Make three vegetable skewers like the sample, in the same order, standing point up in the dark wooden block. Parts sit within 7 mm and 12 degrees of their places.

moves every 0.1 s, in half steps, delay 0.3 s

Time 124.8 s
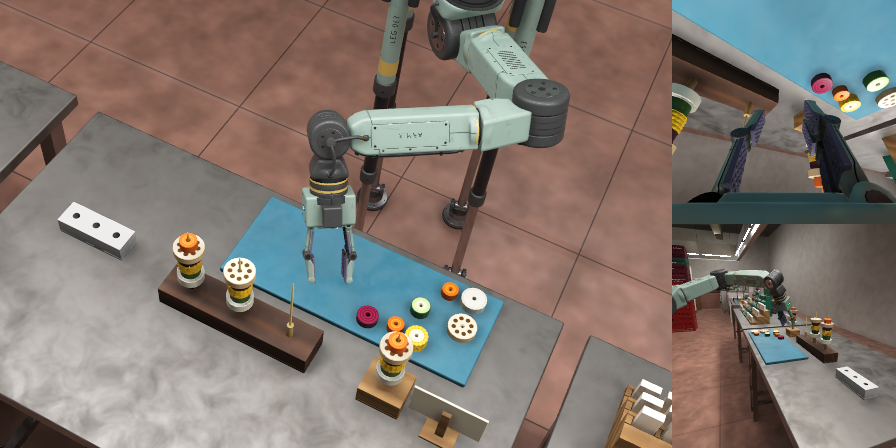C552 R523835482510586451598501520046e605779531

R574536476500462500497
R573534478500464500500
R570536478500464500500
R558530481500470500500
R539520485500480500500e508516499
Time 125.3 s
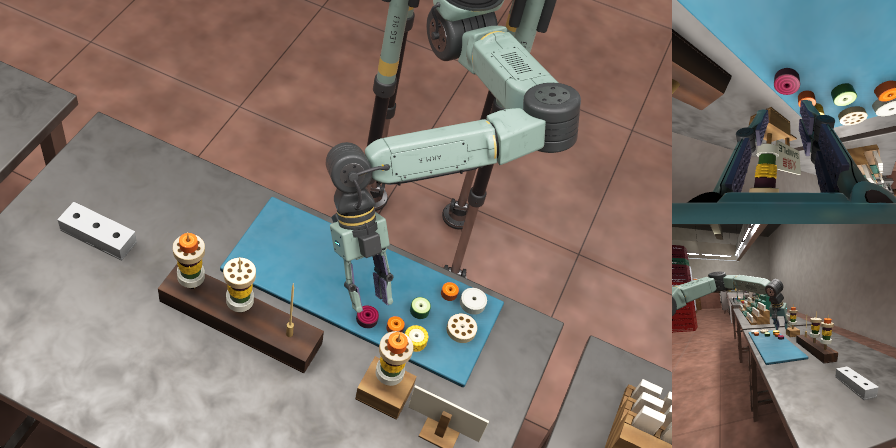C552 R540843477524587456587500549040e610781532

R521508493500490500500e506512499
hold
hold
hold
R500500500501494498500
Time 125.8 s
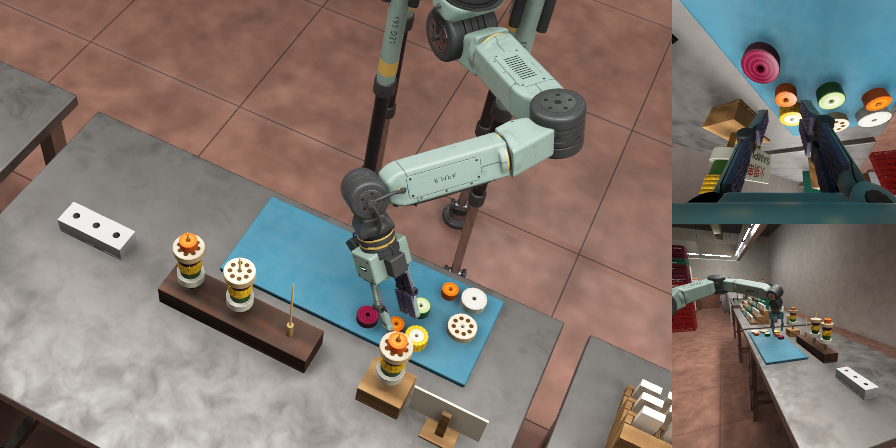C552 R551849473532587462576501565040e614785532

R500502500501488498500
R498502499500480500500
R499504502500474500500
R499504502500472500500
R500506500500472500500
R498512499
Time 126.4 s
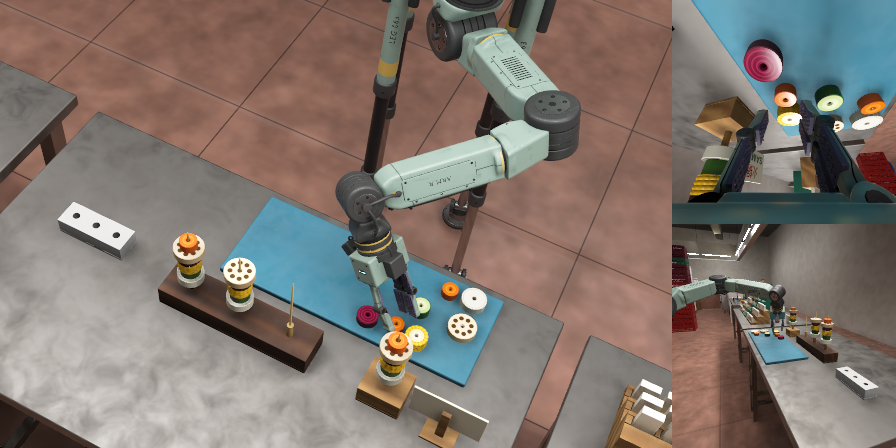C552 R551849473536587465569500572040e611785531

R500522500500494500500
R500528500
R500528500
R500518500
hold
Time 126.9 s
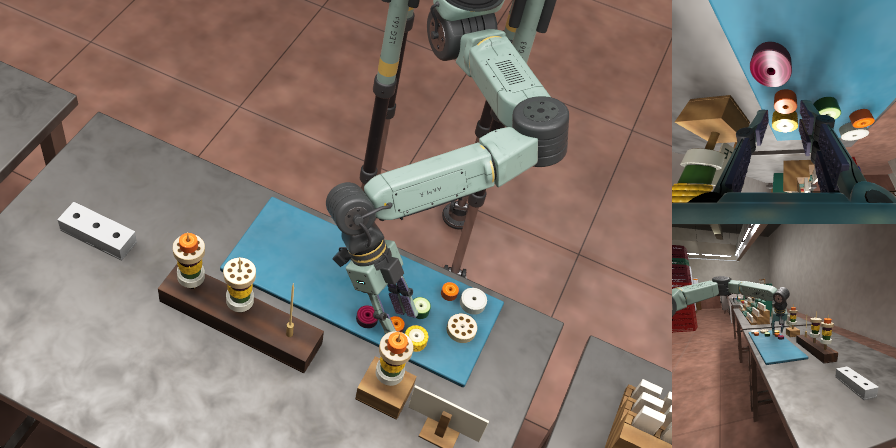C552 R550853473541587471557500582040e606788529

hold
R500500500500500500486
hold
hold
hold
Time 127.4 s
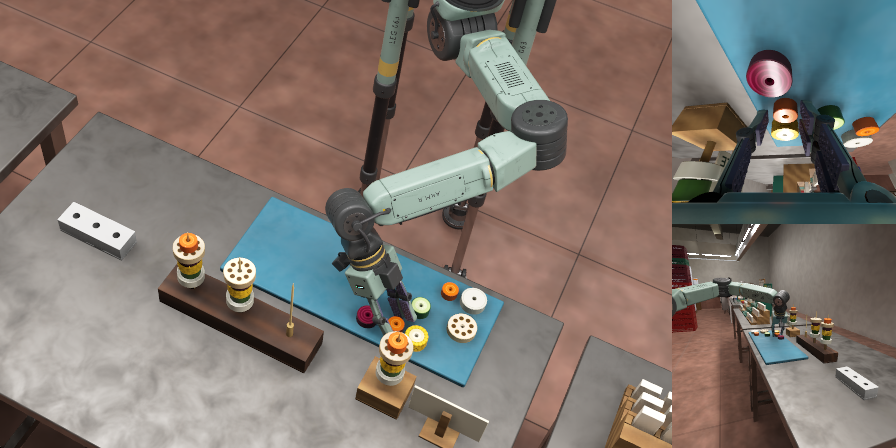C552 R550855473541587471558500582040e606789529

hold
hold
R500492500
R500486500
R500478500
R500474500500502500500
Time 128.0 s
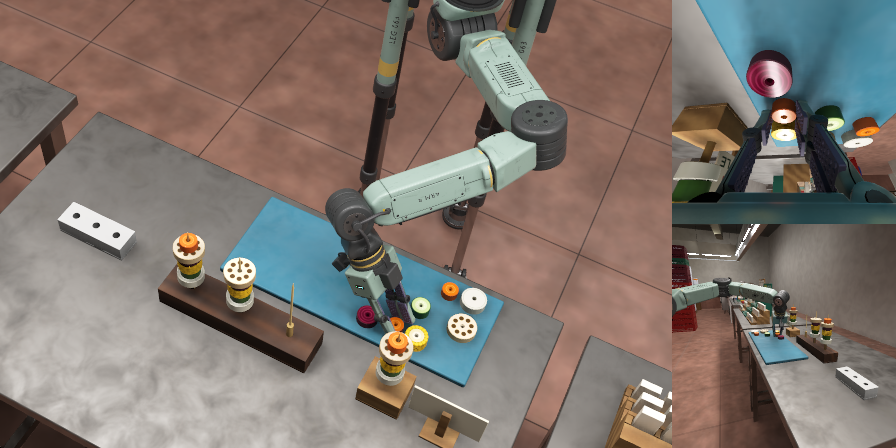C552 R550855473541587471558500582029e606789529

R494472501500514500500
R485472503500528500500
R468466505500536500500
R454458507500536500500
R437448509500536500500
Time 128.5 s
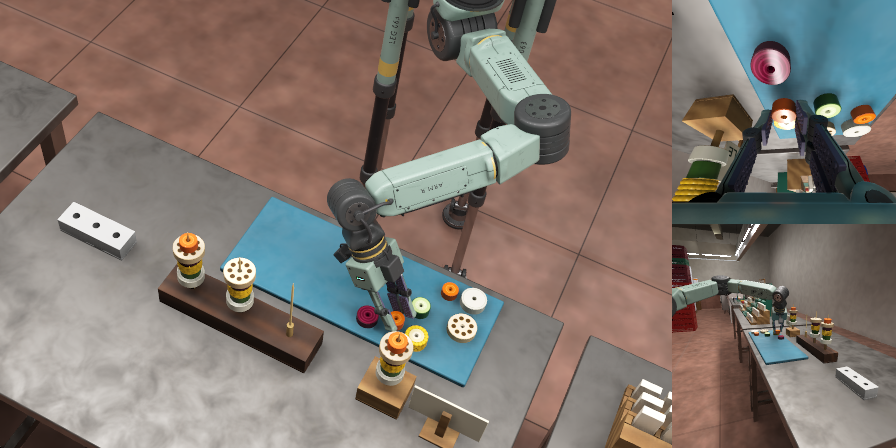C552 R549849473538587467565500576029e608785530

R425440512500536500500
R422442516500534500500e468480498
R429448513500534500500
R433454511500536500500
R436454511500536500500
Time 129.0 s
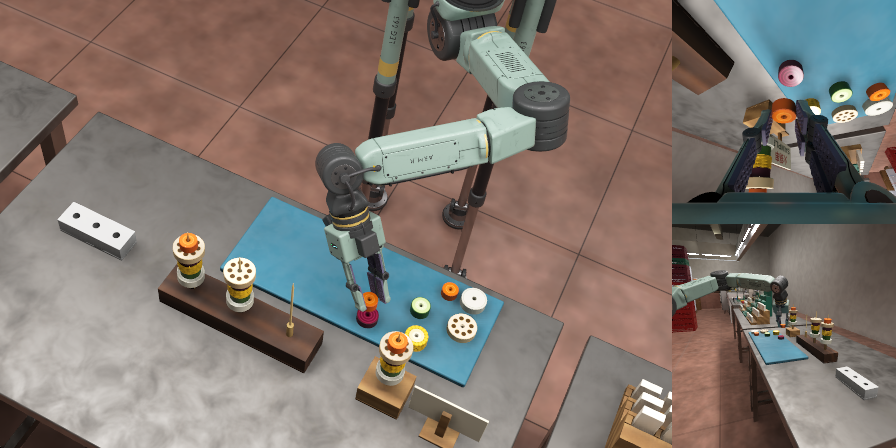C552 R533835476526587457585500552029e603779531

R437454512500536500500
R437454512500536500500
R439456511499536502500
R436456511499538502500
R434454510500536500500
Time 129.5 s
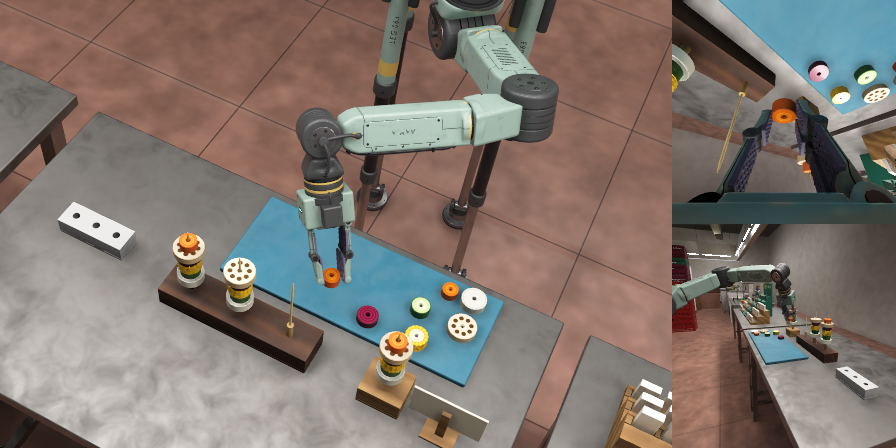C552 R517823479512587452597499522029e597774531

R433452511500536500500e468496498
R429452510500536500500e465516490
R428454505499536502500e460522489
R434458497500536500500e464512495
R442464490500536500500e468504498
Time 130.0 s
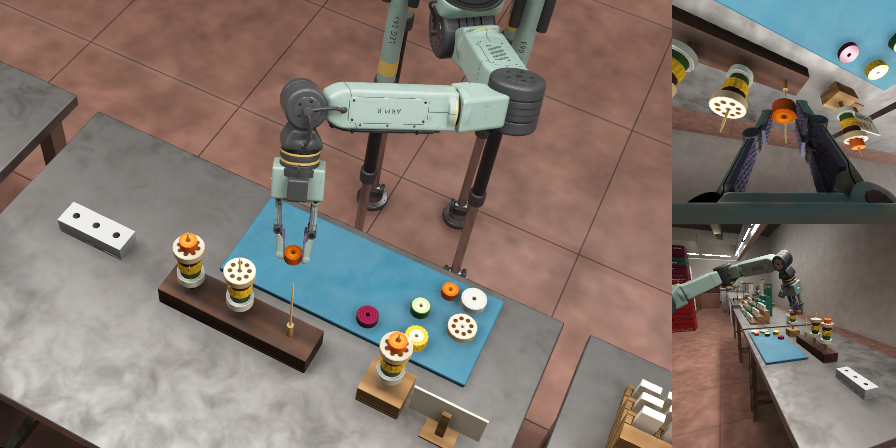C552 R500811482495587450599500490029e590773531

R449470484499538502500
R456482478499536502500
R467490477499532502500
R477494477500526500500
R489496484500516500500
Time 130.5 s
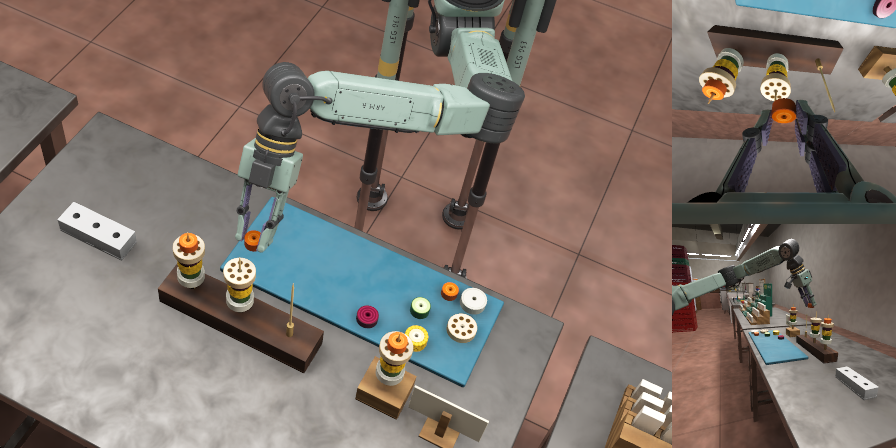C552 R485803479479587455591500459029e581776530

hold
hold
hold
R499518502
R499532502
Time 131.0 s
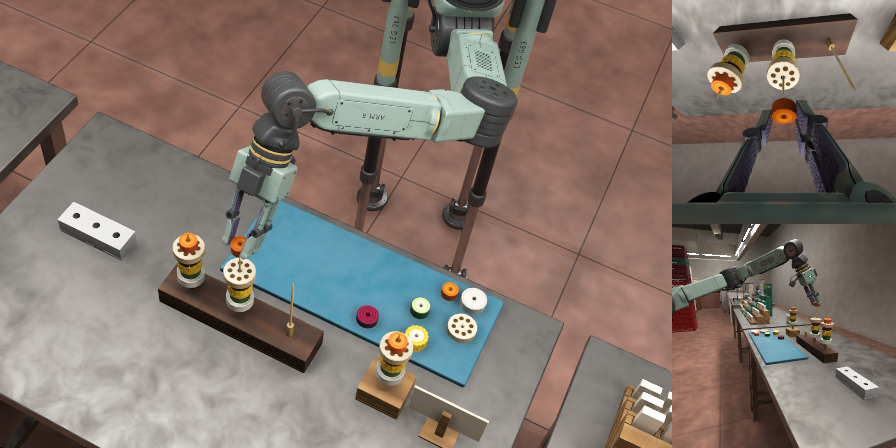C552 R482802476474587458585500447029e579777529

R499538502
R500534500
R500540500
R500548500
R499542502
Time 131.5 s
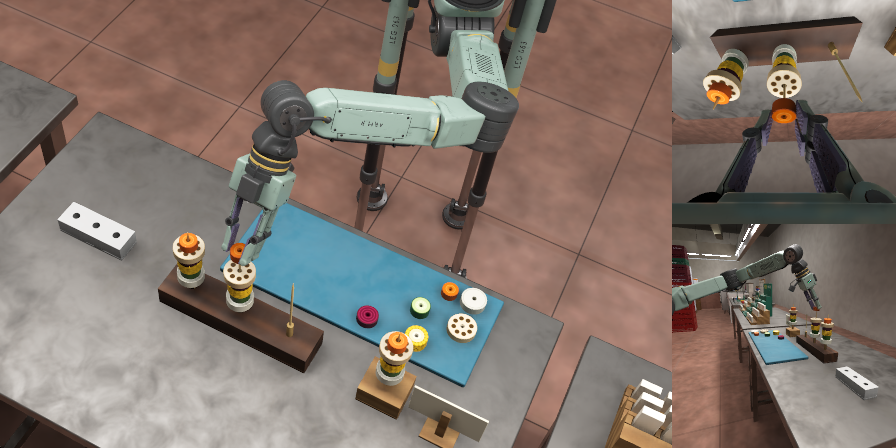C552 R482808476474587458585500447029e580779528

R499526502500500500510
hold
R500502500
hold
hold
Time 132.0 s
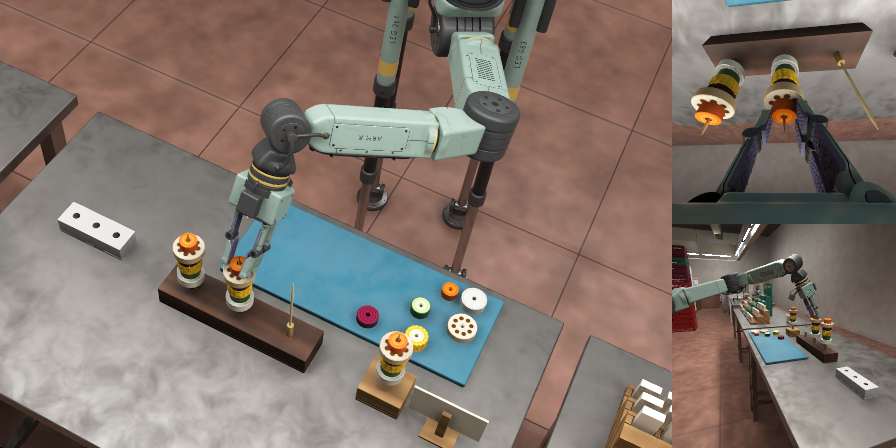C552 R481817476474587458585500448034e582784527

hold
R504500505
R507500513
R516498522
R522498530500498500500
R544504529500488500500
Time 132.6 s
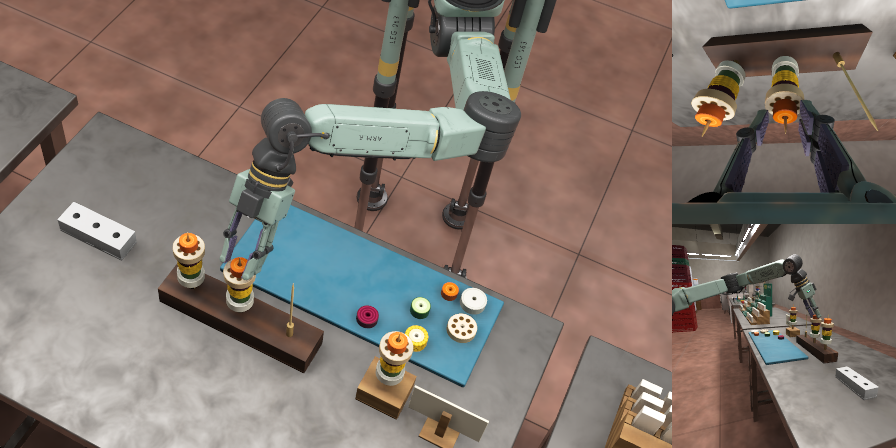C552 R482817477474587458585500448039e582784527

R564514525500478500503e553502503
R589524516500474500500
R603532511500478500504
R612534506500478500500
R612536506503478500500
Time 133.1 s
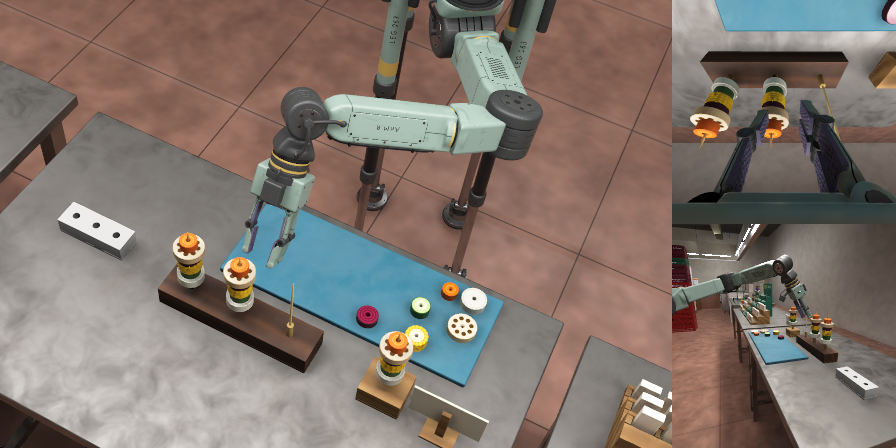C552 R495819484479586454591500458042e595783528

R610536505503476500500
R613536504501474498504e580518527
R613536504501472498500
R612536503501472498503
R614536503501472498500
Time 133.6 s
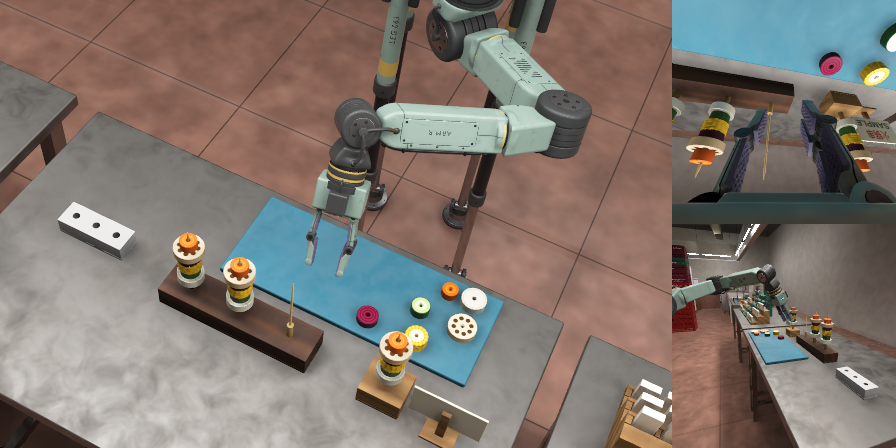C552 R524828486489586451598500478047e619786534

R612536506500474500500
R609536506500474500500e573524546
R610536505501474498504
R613536504501474498500
R610534505501474498500
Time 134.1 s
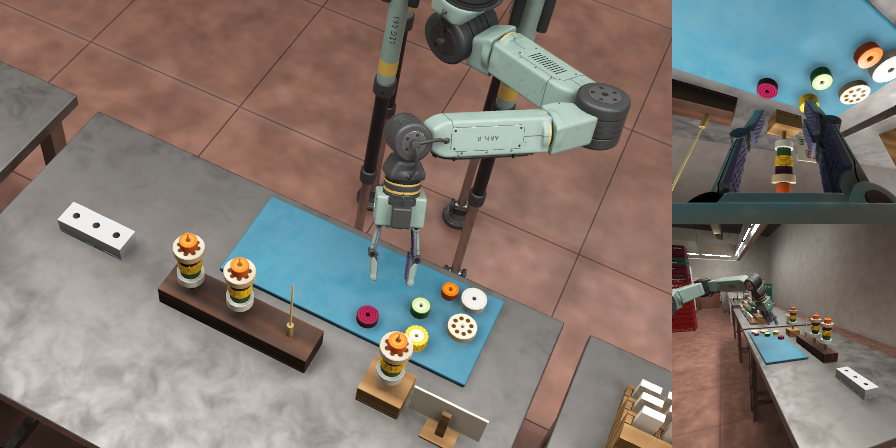C552 R550837487499586449600501499050e635789542

R609534506500474500500
R605532505500474500500
R580526504500480500500e535516543
R552516502501488498503e522514524
R524508501501494498500
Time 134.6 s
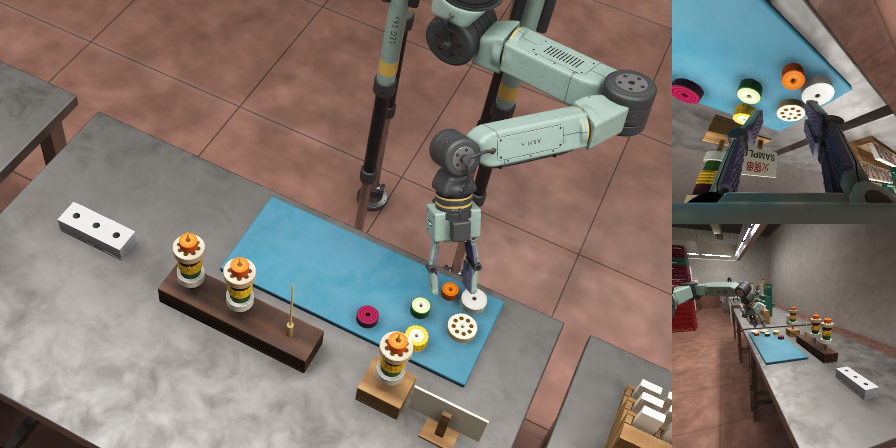C552 R581846488512586451597501524054e654795560

hold
hold
hold
hold
hold
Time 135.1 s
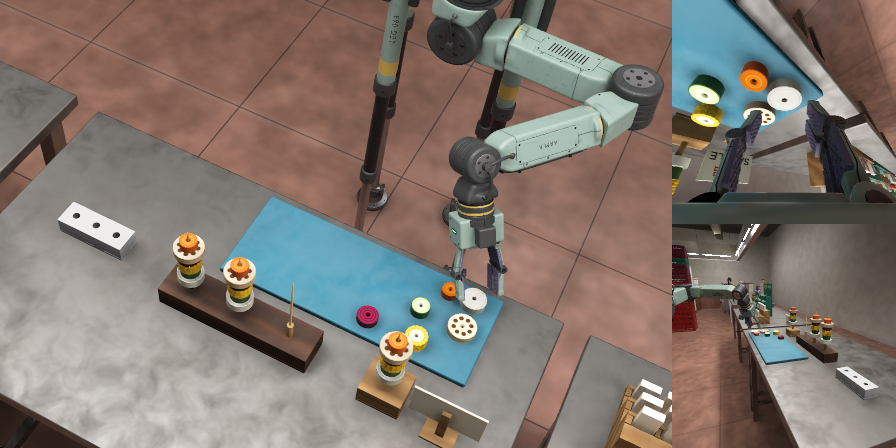C552 R588849489515586452595500530057e657797563

R500514500
R500526500
R498534499
R500530500
R500520500
hold
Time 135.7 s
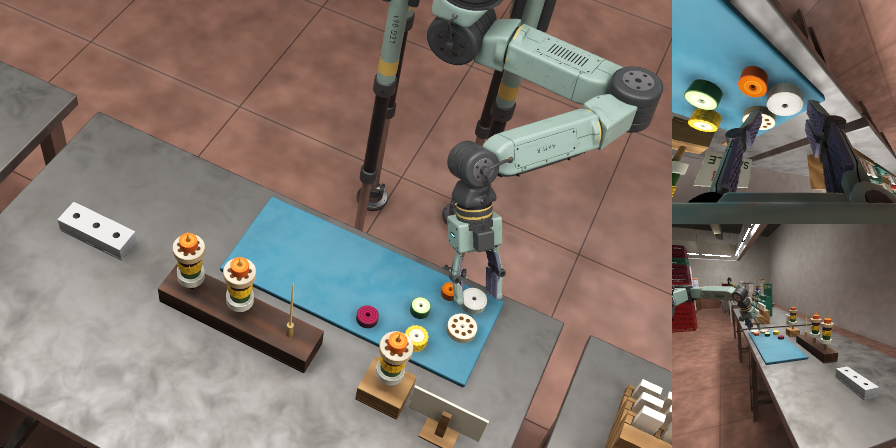C552 R588852489515586452595500530057e657798563

hold
R500500500500500500485
hold
hold
hold
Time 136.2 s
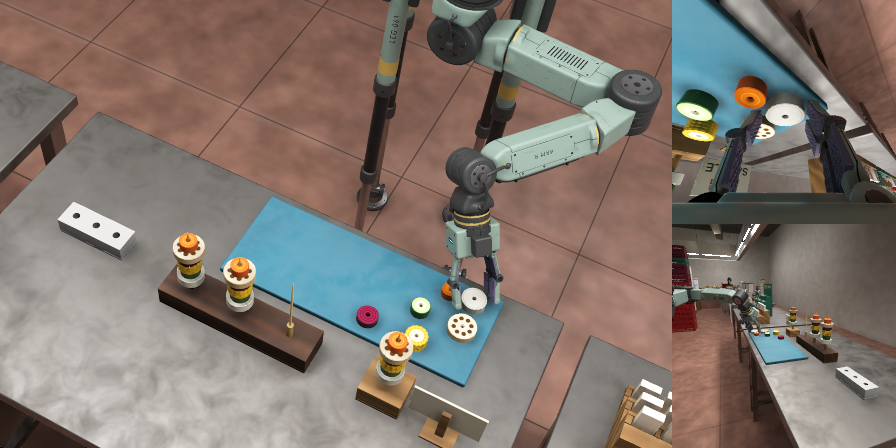C552 R588855489515586452595500530056e657800563

hold
hold
R500500500500500500494
hold
hold
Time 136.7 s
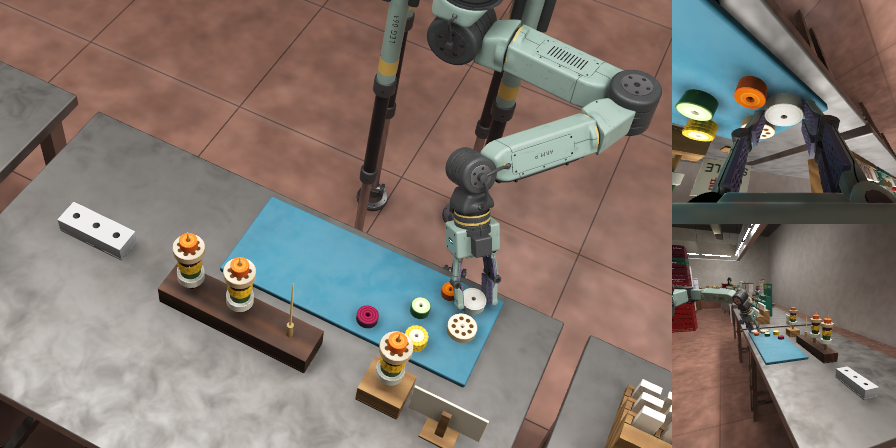C552 R588855489515586452595500530047e657800563

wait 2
R500494500
R500488500
R500478500
R497472498500502500500
R481460492500512500500
R459452488500520500500
R433446481500524500500
R417444476500522500500e455478450
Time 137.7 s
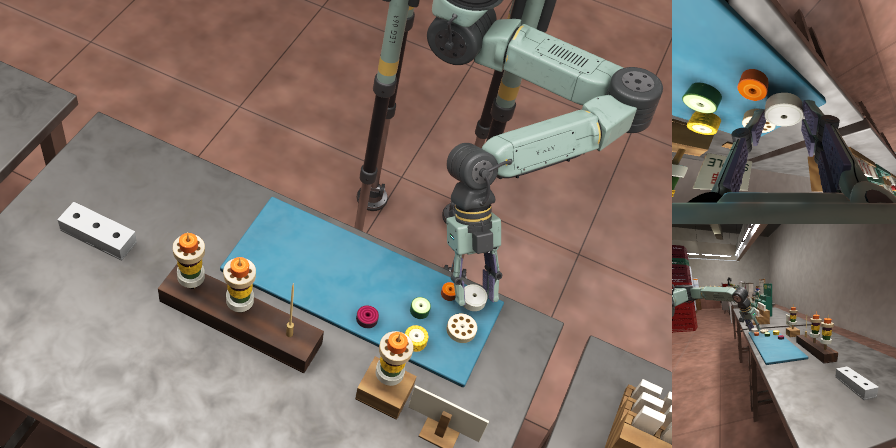C552 R587851488515586452596500529047e657797562

R408446475500520500500
R408446475500520500500
R408446475499522502500
R407446473499524502500
R407448473499524502500
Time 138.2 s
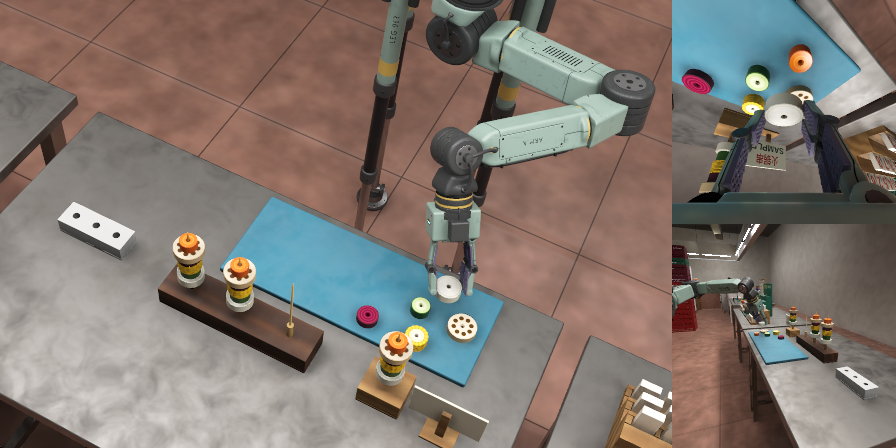C552 R571838484506587451599500512047e648792553

R407446473500524500500
R408446475498524499500e434484461
R407446473497526500500
R407446473499526502500
R410448473499524502500
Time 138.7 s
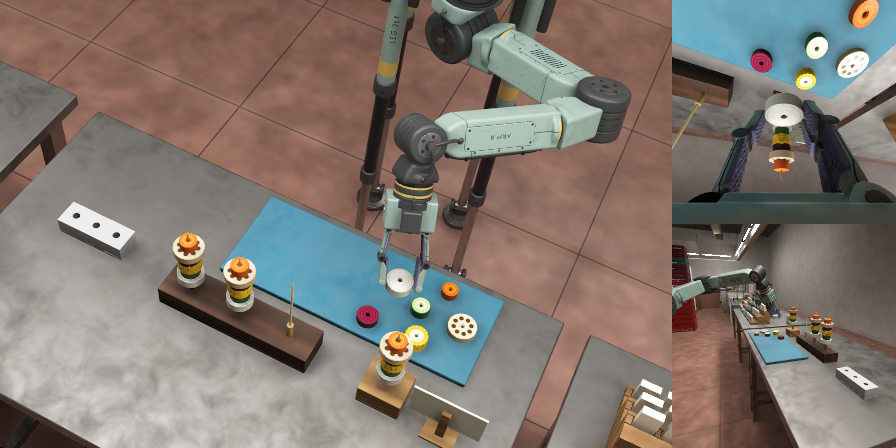C552 R545823476495587451599500489047e628784539

R408448475499524502500
R406448475499524502500
R410448476497522500500
R419452477497522500500
R436462481497518500500
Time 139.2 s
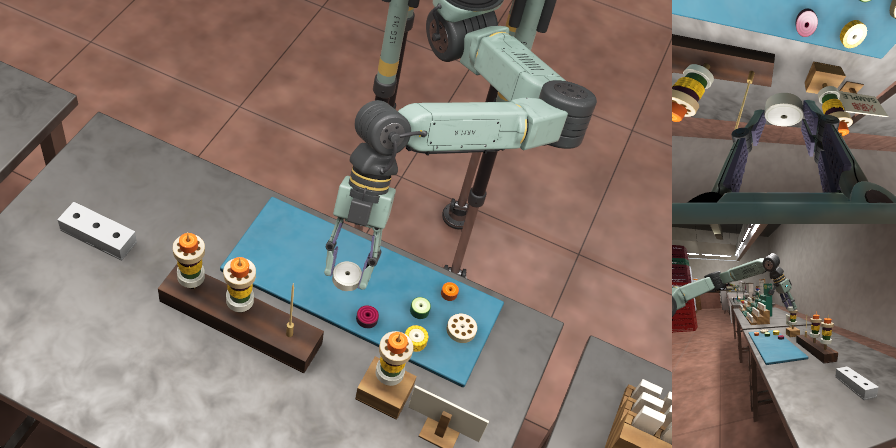C552 R523811470485587453595500470047e613780533

R459476488499510502500
R481490495500504500500
R494496498500502500500
hold
hold
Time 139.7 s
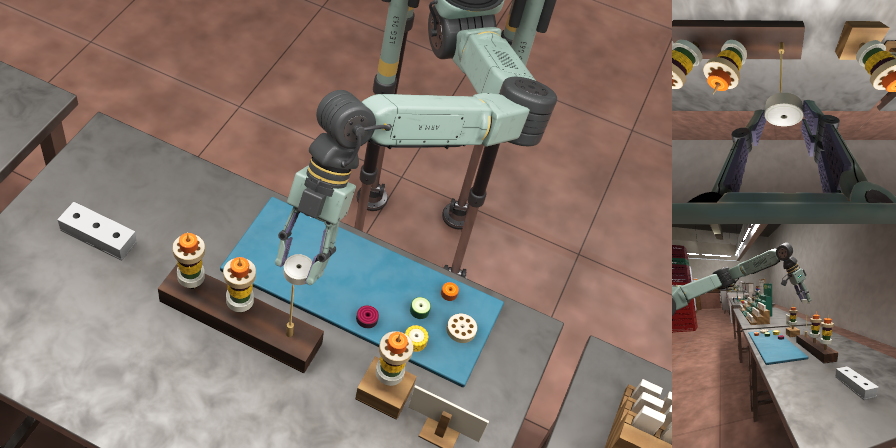C552 R505800465477586455589500455047e596776530

R500510500
R500520500
R500532500
R498536499
R498534499
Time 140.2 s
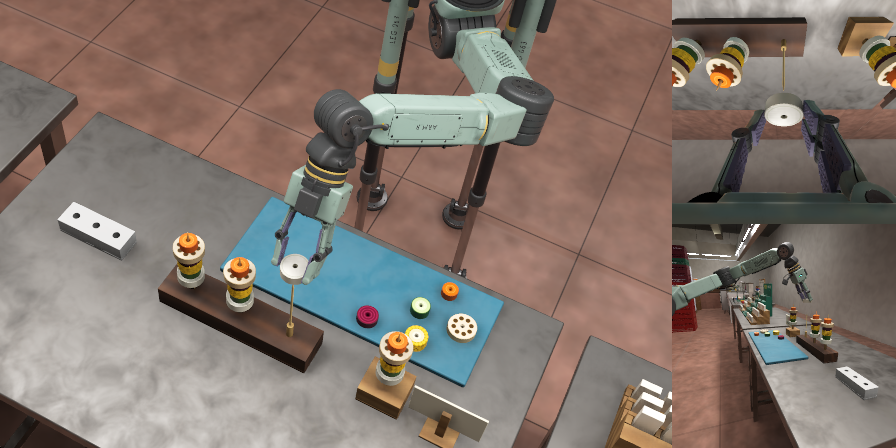C552 R504800465477586455589500454047e595777530

R500534500
R502544501
R500556500e511534493
R500568500
R500576500
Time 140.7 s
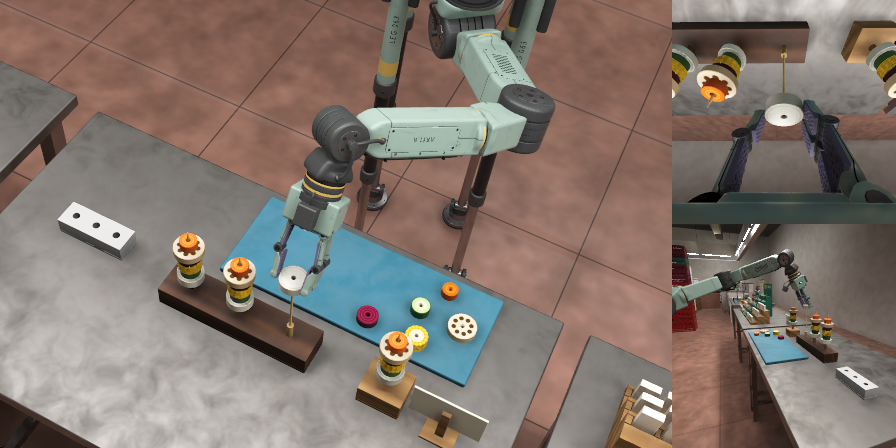C552 R504810464477586455589500454047e597781529

R500576500
R500576503
R500570503
R502562501
R500544500
